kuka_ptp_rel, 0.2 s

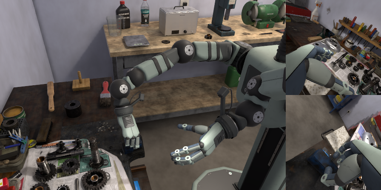R joints 107 -5 32 40 -7 -65 -81, 605 23 40, 6 -9 -99, -18 98 -9, 15, tips 14 20 90, 14 58 91, 6 37 62, -8 34 55. L joints 153 28 41 143 68 42 107, 506 195 204, 81 -48 -33, -48 -87 11, 81, tips 13 10 103, 18 -89 104, 3 -89 105, -11 -90 102. Torso joints 675. Camera 683 572 630, -18 -80 -57, -98 22 -1

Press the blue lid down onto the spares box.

R: PTP_REL {A1 -1.14, A2 2.23, A3 2.63, A4 0.41, A5 -1.60, A6 0.28, A7 -0.14}
R: GRIP(10.9)
R: SET_thumb({thumb_x 0.3, thumb_y 1.8, thumb_z 0.7})
R: SET_index({index_x 0.5, index_y -4.1, index_z 0.6})
L: PTP_REL {A1 0.01, A2 0.16, A3 -0.05, A4 0.04, A5 -0.04, A6 0.07, A7 -0.13}
